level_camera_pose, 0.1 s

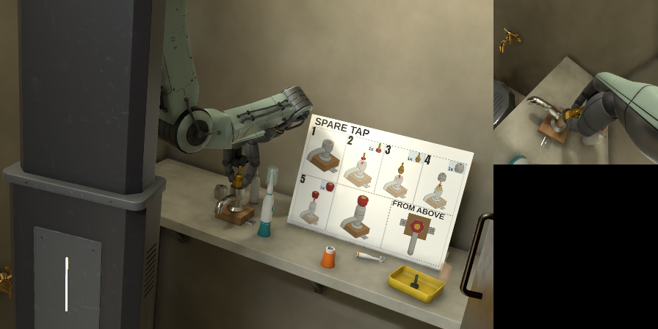R 50 642 1562, 0 100 0, -87 0 48, 10, tips 19 34 149, 21 74 150, 8 53 89, -13 49 79. Camera 758, 4 36 93, 99 -11 0
R512660641500600500413500548010t500500500i500500500m500500500r500500500

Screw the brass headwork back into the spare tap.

R512660641500600500415500553000t504538485i506465483m500499496r500500497
